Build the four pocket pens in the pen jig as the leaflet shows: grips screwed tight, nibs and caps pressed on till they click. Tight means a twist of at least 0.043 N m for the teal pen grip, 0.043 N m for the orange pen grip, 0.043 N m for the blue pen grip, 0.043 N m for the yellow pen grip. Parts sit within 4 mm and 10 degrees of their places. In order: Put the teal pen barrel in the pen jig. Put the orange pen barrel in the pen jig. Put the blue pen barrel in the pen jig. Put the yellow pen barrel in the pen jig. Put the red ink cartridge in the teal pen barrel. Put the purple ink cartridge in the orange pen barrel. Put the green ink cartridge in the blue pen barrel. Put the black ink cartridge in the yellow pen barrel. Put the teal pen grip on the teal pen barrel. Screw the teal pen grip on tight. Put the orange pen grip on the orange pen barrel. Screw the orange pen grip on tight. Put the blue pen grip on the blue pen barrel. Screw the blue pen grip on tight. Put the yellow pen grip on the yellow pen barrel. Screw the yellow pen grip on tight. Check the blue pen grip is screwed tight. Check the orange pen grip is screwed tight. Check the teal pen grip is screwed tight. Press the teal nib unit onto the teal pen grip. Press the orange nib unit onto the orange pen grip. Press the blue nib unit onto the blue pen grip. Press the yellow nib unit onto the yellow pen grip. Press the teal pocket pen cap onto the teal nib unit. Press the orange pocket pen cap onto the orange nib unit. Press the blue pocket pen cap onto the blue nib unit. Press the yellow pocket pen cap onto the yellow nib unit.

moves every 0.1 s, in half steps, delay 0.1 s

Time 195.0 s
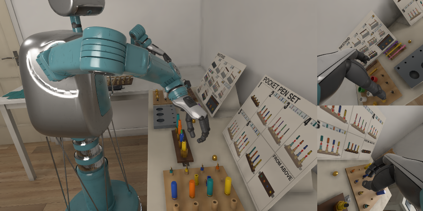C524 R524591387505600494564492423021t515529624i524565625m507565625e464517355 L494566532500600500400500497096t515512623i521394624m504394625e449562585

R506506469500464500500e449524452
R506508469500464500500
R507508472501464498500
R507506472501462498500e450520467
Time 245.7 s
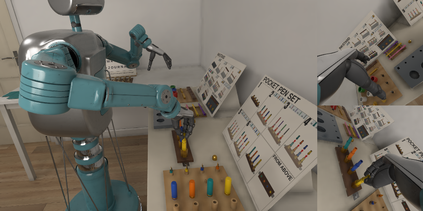C524 R514598402504600504579494561002t514538624i524556626m506553625e442527340 L494566532500600500400500497096t515512623i521394624m504394625e449562585

R497502501499524502500
R497502501499550502500t501507498i498494497
R497502501500568500500
R499502502500578500500t502509497i498494497m500496499
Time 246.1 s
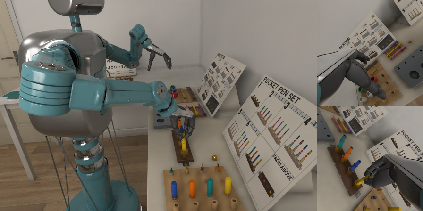C524 R513598402505600502594495534002t514538624i524556625m506554626e442528340 L494566532500600500400500497096t515512623i521394624m504394625e449562585

R501502503500586500500t502511497i498493498
R502502504498596499500
R500502504498604499500
R500502504498608499500
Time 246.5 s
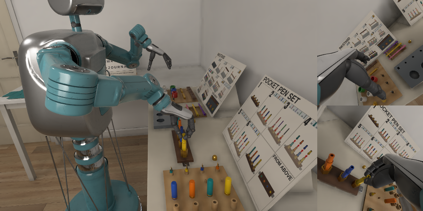C524 R513598403505600499594495466002t514538624i524557626m507553626e456531348 L494566532500600500400500497096t515512623i521394624m504394625e449562585

R501502503498608499500
R501502503498608499500e583508585
R501504505499608502500e577478591
R502504504499608502500e565460588
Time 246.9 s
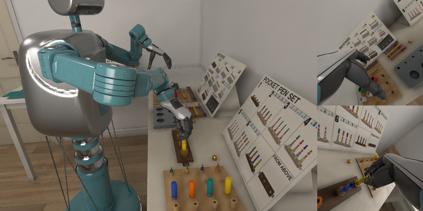C524 R513598403503600496541495409002t514538624i524557626m507553626e474532365 L494566532500600500400500497096t515512623i521394624m504394625e449562585

R502502501497608501500e552454583
R502502501496608502500e539454576
R504502500499608502500e529468565
R504502500500608500500
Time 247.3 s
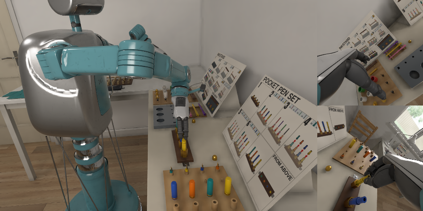C524 R514598403498600494463494407002t514538624i524557626m507553626e483523380 L494566532500600500400500497096t515512623i521394624m504394625e449562585

R503502499500608500500e511516525
R503502499500606500500e507514516
R503502499500606500500t503510497i498492497
R501502498500606500500
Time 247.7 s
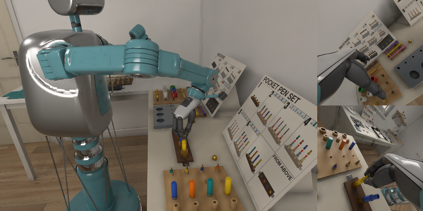C524 R514598403495600497408494462002t514538624i524557626m507553626e484526383 L494566532500600500400500497096t515512623i521394624m504394625e449562585

R500502496500606500500e491516472
R502502497500608500500
R500502496500608500500
R500504496500608500500
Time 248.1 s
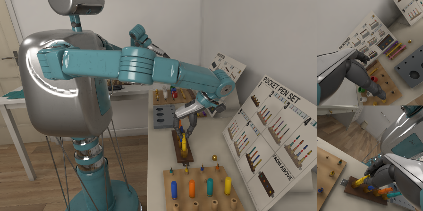C524 R514598403494600501408494540002t515538625i524556626m507553626e480529374 L494566532500600500400500497096t515512623i521394624m504394625e449562585

R499504497500606500500
R498502496500606500500
R498502496501608498500
R498502496501608498500
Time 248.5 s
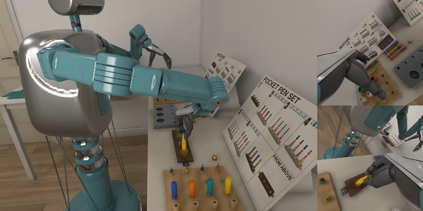C524 R514598402497600504464495593002t515538625i524557626m507553626e466528356 L494566532500600500400500497096t515512623i521394624m504394625e449562585

R495502497503606499500t501506498i499495498m500498499
R497504498501602498500t500501500i500499500m500499500
R497504498500596500500t500499500i500501500m500501500
R496502500503582499500t500499500i500502500m500502500
